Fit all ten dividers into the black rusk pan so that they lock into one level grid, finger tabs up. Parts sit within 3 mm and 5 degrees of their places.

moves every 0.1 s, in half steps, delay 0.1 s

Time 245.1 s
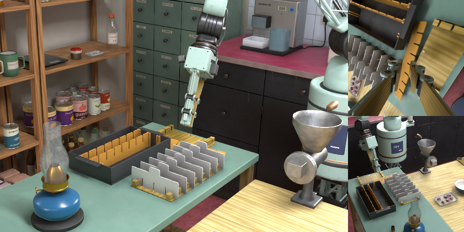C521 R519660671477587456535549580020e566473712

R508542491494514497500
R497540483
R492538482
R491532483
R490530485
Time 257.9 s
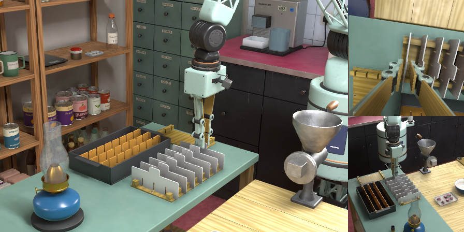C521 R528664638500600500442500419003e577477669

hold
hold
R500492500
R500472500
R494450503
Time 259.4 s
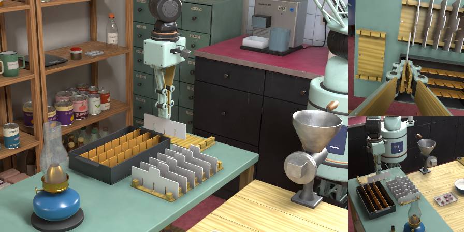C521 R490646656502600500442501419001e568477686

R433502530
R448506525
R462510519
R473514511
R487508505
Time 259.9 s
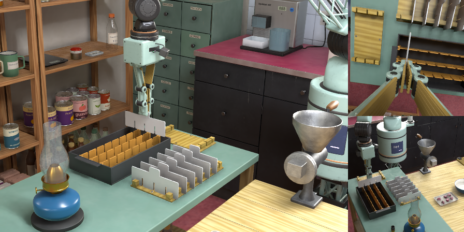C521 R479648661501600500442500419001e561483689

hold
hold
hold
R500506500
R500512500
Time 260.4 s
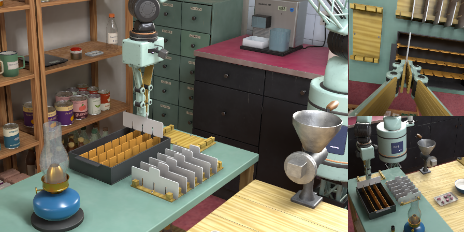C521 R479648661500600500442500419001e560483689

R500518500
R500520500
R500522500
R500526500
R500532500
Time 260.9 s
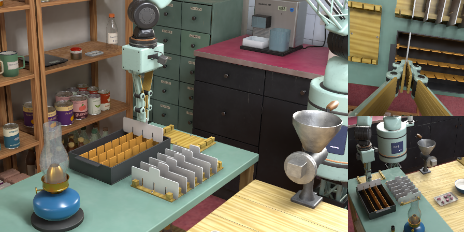C521 R479654661500600500442500419001e557486688

R500538500
R500536500
R500532500
R501524501
R500518500
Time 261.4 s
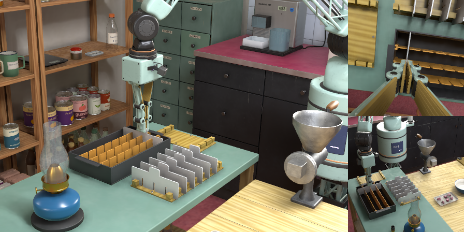C521 R479664661500600500442500419001e553491686

R500508500
R500502500500502500500
hold
hold
R500504500500500500510
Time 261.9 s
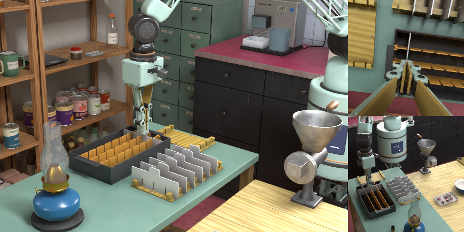C521 R479664661500600500441500419001e553491686

R500504500500500500508
hold
hold
R500494500500500500506
R500476500
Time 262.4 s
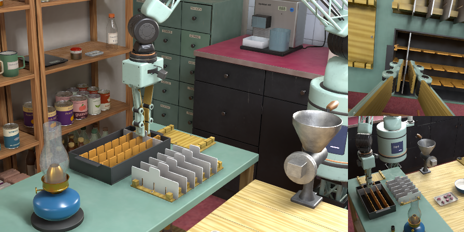C521 R479665661500600500441500419014e553492686

R507456496
R532452478
R557464458
R571478446
R575488444
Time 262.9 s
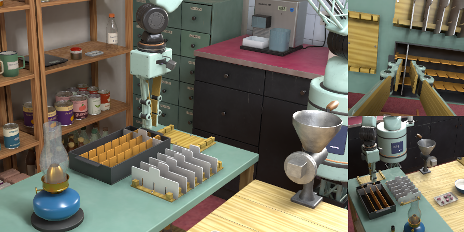C521 R492654652499600500441500419020e563482683

R579496443
R581498442
R579500443
R574502446
R568506449
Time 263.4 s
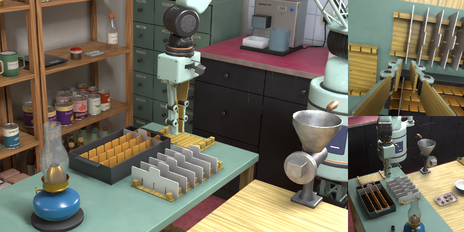C521 R511654638499600501441500419020e575477673

R563512455
R546526466
R531536479
R512540490
R503536497
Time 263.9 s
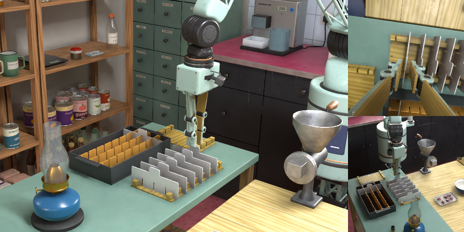C521 R522662630500600501441500419020e577479665

R499520501
R500508500
hold
hold
R500500500500500500480
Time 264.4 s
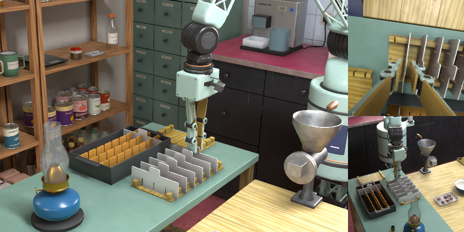C521 R522664629500600500441500419020e575480664

hold
hold
hold
hold
hold
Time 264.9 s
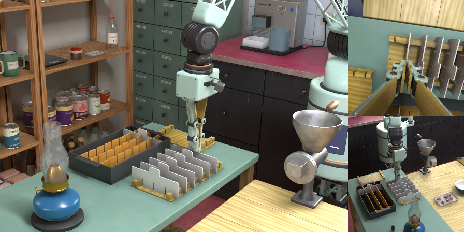C521 R522664630500600500441500419001e575480664

R500496500
R500478500
R497458503
R487440507
R473432513
R452442524
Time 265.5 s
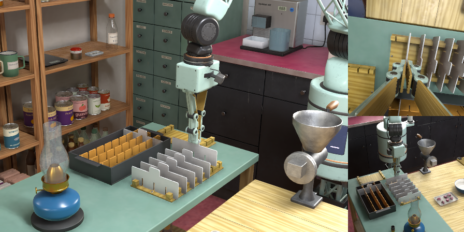C521 R520654631499600500441500419001e580474670

R431460531
R417482540
R415492543
R412498543
R411500545
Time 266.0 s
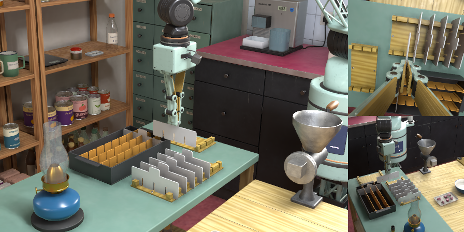C521 R500646640502600500441501419001e571478678

R412502543
R417502540
R431502534
R445504528
R458508521
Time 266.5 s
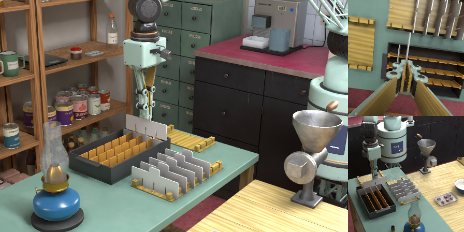C521 R478646652502600500441501419001e560485684

R469514515
R485510507
hold
hold
hold
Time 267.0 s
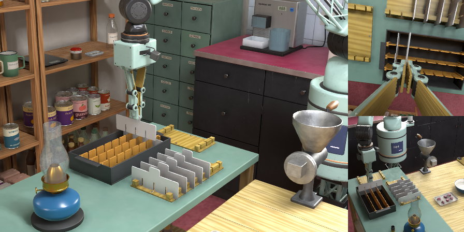C521 R474648654500600500441500419001e558487685

hold
R500508500
R500514500497500500500
R500518500
R501518501
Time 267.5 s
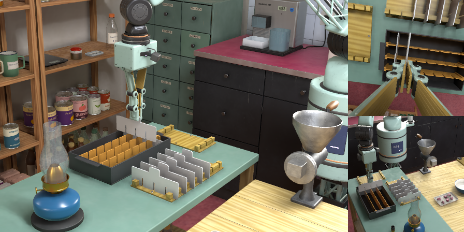C521 R474650654500600499441500419001e557488685

R500524500
R500528500
R500534500
R500536500
R500536500
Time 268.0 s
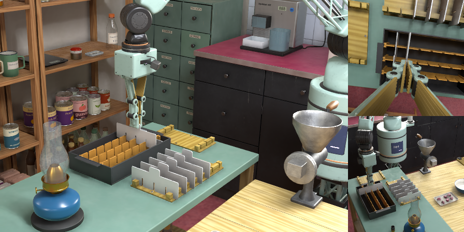C521 R474658654500600499441499419001e553492683

R500530500
R500524500
R500518500
hold
hold
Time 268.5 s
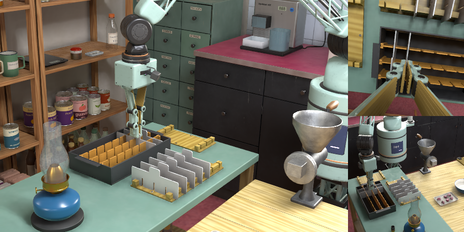C521 R474664654500600499441499419001e551495683

R500504500
hold
hold
R500504500500500500510
R500504500500500500508
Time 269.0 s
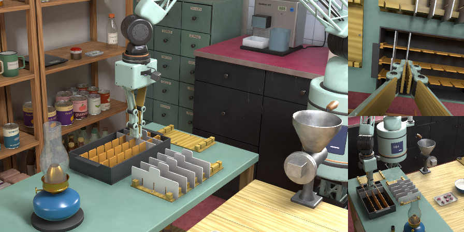C521 R474664654499600499441499419001e551495682

hold
hold
R501496501500500500506
R503476500
R507456496
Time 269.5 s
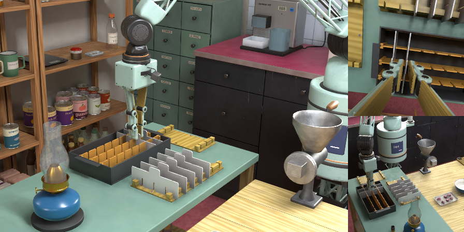C521 R474662654499600499441499419020e552494683

R531452477
R554462458
R569478445
R575488442
R576496440
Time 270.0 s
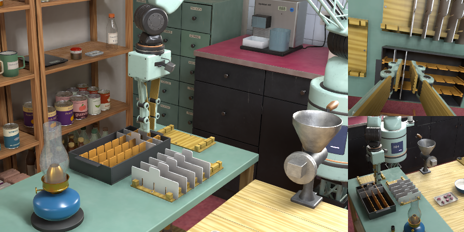C521 R488654643498600499441499419020e564485677

R579498440500500497500
R576500440
R572502445
R568504449
R561512453
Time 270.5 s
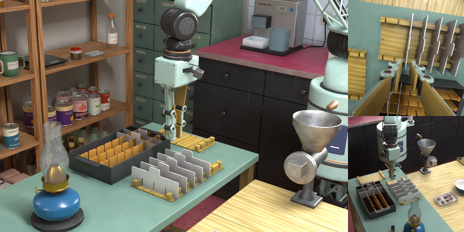C521 R511655626498600500441499419020e575480667

R544526465
R528536477500500497500
R514540491
R504536498
R499520501
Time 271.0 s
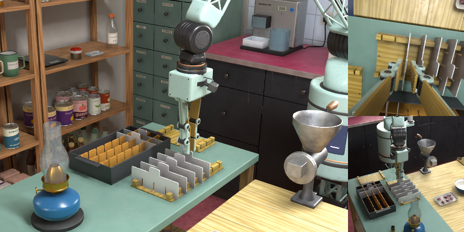C521 R516664621500600501441500419020e574484660

R499508499499500499500
hold
hold
R501500501500500500480
R501498501
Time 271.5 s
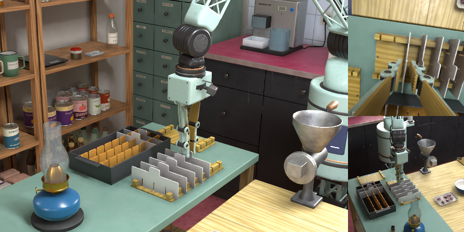C521 R516664621500600500441500419020e573484660

hold
hold
hold
hold
R500496500
R500480500
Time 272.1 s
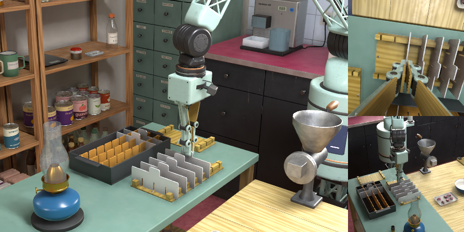C521 R516664621500600500441500419001e573484660

R497458500
R487438507
R472432515
R451444525
R431462534
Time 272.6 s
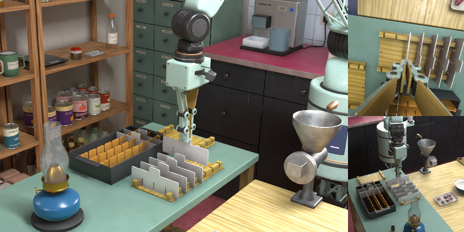C521 R512650624499600500441499419001e577477667

R419480542
R415490546
R413498544
R415502546500500503500
R415502546
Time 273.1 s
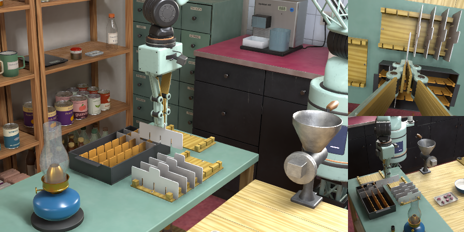C521 R490646635502600500441501419001e566483675

R419502544
R433502536
R445504528
R458510521
R471512516
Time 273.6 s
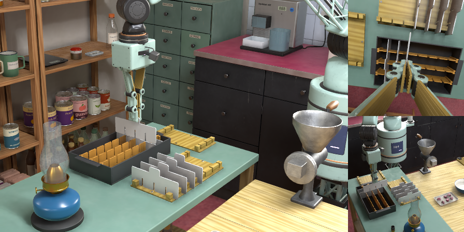C521 R471647645501600499441500419001e556490681

R485510507
hold
hold
hold
R501504499
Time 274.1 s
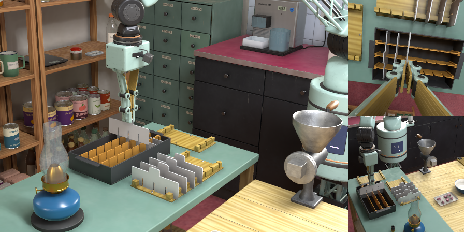C521 R468648647500600500441500419001e555491681

R501512499
R500518500
R500520500
R500522500
R500526500500500500500
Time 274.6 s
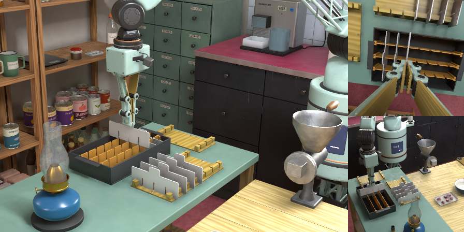C521 R468652647500600500441500419001e553494680

R500532500
R500538500
R500536500
R500532500
R500524500
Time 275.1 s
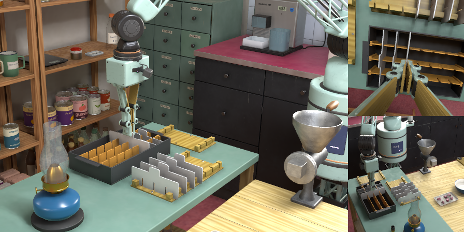C521 R468661647501600500441500419001e549499679

R500518500
hold
hold
R500504500
hold
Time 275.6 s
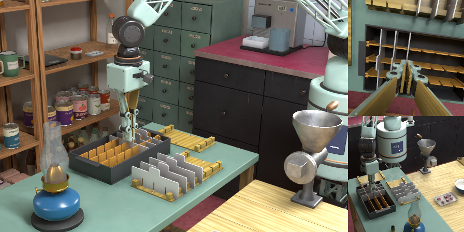C521 R468664647500600500441500419001e549500678

R501504499500500497510
R501504501500500497508
hold
R500498500
R499494499499500501505
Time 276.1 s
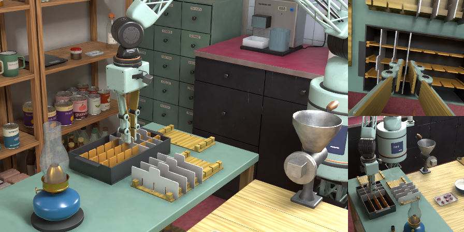C521 R469665647501600500441501419014e548500678

R501476499
R507456496500500500500
R531452477
R554464455
R568478443
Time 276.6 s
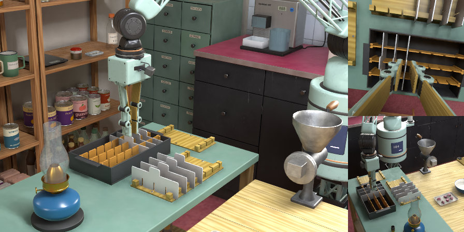C521 R473657643501600499441500419020e555493677

R572490442
R576496437
R581498436
R576500440
R571502443
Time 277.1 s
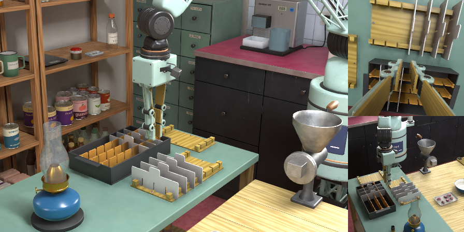C521 R494654626499600500441500419020e568486666

R565506446499500499500
R560512452
R544524465
R526534478
R512540490
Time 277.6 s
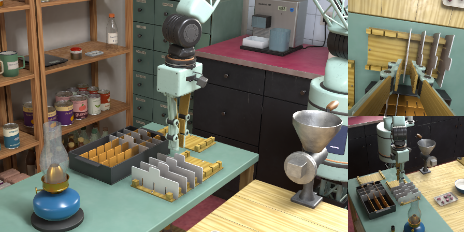C521 R509658614499600500441500419020e573486658

R504536498
R500522500
hold
hold
hold
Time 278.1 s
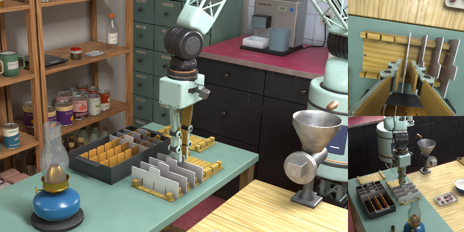C521 R510664613500600500441500419020e571488656

R500500500500500500479
hold
R500500500
hold
hold
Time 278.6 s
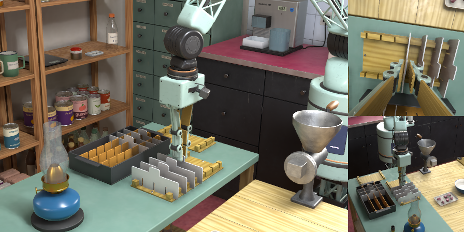C521 R510664613500600500441500419002e571488656

hold
R500498500
R500480500
R499456501
R487438507
